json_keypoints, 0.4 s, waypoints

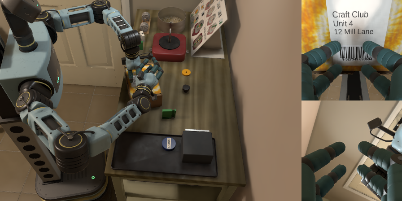R 513 -68 264, 39 92 2, -82 35 -45, 16, tips 18 -16 131, 19 16 131, -19 16 131, -19 -16 131. L 448 30 102, 3 0 -100, 1 -100 0, 27, tips 19 22 131, 19 -22 131, -19 -22 131, -19 22 131. Base. Camera 361 -872 1040, 11 62 -78, 98 -18 0
{"right": {"points": [466.6, -178.6, 261.6, 527.5, -74.1, 271.6, 498.3, -61.6, 255.5], "thumb": [18.3, -15.8, 130.9], "index": [18.6, 16.0, 131.3], "middle": [-18.6, 15.5, 131.1], "ring": [-18.6, -15.9, 131.2]}, "left": {"points": [444.3, 29.7, 222.1, 448.0, 6.0, 102.2, 447.5, 53.1, 102.1], "thumb": [18.9, 21.6, 131.3], "index": [18.6, -21.8, 131.1], "middle": [-18.6, -21.8, 130.9], "ring": [-18.6, 22.0, 130.6]}, "base": [0.0, 0.0, 0.000]}

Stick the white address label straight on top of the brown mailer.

{"right": {"points": [467.0, -179.8, 261.7, 528.2, -75.4, 271.2, 498.2, -62.7, 254.7], "thumb": [18.3, -16.0, 130.5], "index": [18.6, 16.5, 131.3], "middle": [-18.6, 15.7, 130.6], "ring": [-18.6, -15.7, 130.9]}, "left": {"points": [445.0, 31.9, 235.6, 448.7, 8.6, 115.6, 446.9, 55.6, 115.7], "thumb": [18.8, 22.2, 131.8], "index": [18.6, -22.4, 131.6], "middle": [-18.6, -21.7, 131.3], "ring": [-18.6, 22.1, 130.5]}, "base": [-0.1, 0.1, 0.000]}
